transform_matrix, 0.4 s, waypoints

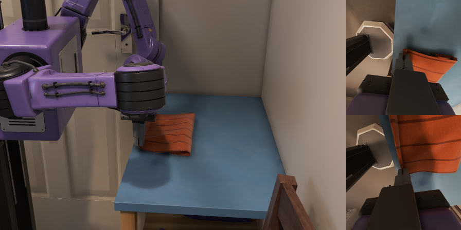R 314 -10 810, 0 0 -100, 100 -10 0, 3. L 337 196 809, 0 0 -100, 99 -11 0, 6. Base. Camera 402 -1087 1377, 1 91 -41, 100 0 2
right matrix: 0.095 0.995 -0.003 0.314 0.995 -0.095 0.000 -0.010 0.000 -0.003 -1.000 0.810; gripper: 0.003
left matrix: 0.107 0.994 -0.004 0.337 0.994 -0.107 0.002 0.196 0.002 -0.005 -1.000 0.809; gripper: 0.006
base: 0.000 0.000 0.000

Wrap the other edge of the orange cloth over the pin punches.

right matrix: 0.095 0.995 -0.003 0.314 0.995 -0.095 0.000 -0.009 0.000 -0.003 -1.000 0.804; gripper: 0.000
left matrix: 0.107 0.994 -0.002 0.337 0.994 -0.107 0.003 0.196 0.003 -0.002 -1.000 0.804; gripper: 0.000
